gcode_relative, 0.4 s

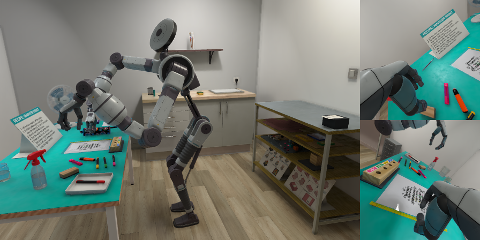R 706 -59 60, 2 11 -99, 18 98 11, 6, tips 24 39 133, 27 77 135, 8 54 93. L 695 428 255, -2 0 -100, -98 17 2, 40, tips 21 -28 153, 34 -88 154, 9 -89 154. Base. Camera 292 1762 619, -15 -95 -26, -99 16 -3

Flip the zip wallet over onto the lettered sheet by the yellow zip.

T1 G91 G1 X0.6 Y-4.1 Z-17.2 A-1.3 B0.8 C1.1 S6.0
